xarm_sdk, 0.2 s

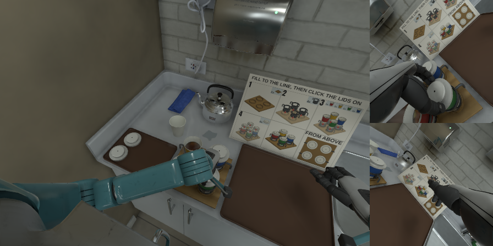R 408 -228 203, 25 5 -97, 95 20 26, 0, tips 65 95 80, 23 80 105, 4 84 111. L 389 84 120, 0 0 -100, -100 0 0, 60, tips 14 -8 124, 24 -82 126, 6 -83 126. Base. Head 25 47. Camera 91 34 676, 62 29 -73, 42 -91 0
right.set_servo_cartesian([407.9, -227.9, 202.7, 165.1, 0.0, 102.0])
right.set_gripper_position(0)
right.move_thumb(64.6, 95.4, 79.6)
right.move_index(23.3, 80.3, 104.5)
right.move_middle(4.4, 84.1, 110.7)
left.set_servo_cartesian([388.6, 83.9, 120.4, 180.0, 0.2, -90.2])
left.set_gripper_position(530)
left.move_thumb(14.3, -7.9, 124.5)
left.move_index(24.2, -82.3, 125.7)
left.move_middle(6.4, -83.1, 125.7)
base.move(0.0, 0.0, 0.0)
head.move(24.9, 47.0)

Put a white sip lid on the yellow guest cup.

right.set_servo_cartesian([407.9, -228.1, 202.7, 165.1, 0.0, 102.0])
right.move_thumb(64.7, 95.4, 79.9)
right.move_index(23.2, 79.9, 104.6)
right.move_middle(4.5, 84.2, 110.8)
left.set_servo_cartesian([388.7, 83.8, 124.3, 180.0, 0.2, -90.2])
left.set_gripper_position(558)
left.move_thumb(14.4, -8.2, 124.4)
left.move_index(24.2, -85.5, 125.7)
left.move_middle(6.4, -85.1, 125.7)
base.move(0.2, 0.2, 0.0)
